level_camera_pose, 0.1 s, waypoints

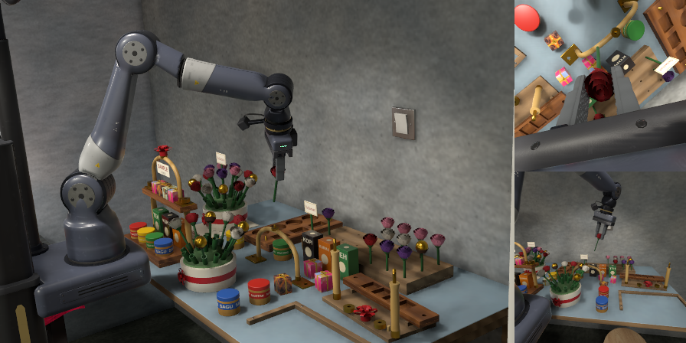R 24 428 1637, -5 95 30, -17 -31 94, 27. Base. Camera 1557, -2 25 97, 100 7 0
R506607659495595530483469594027 B500500500

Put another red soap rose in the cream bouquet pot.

R499607656495596529481471594022
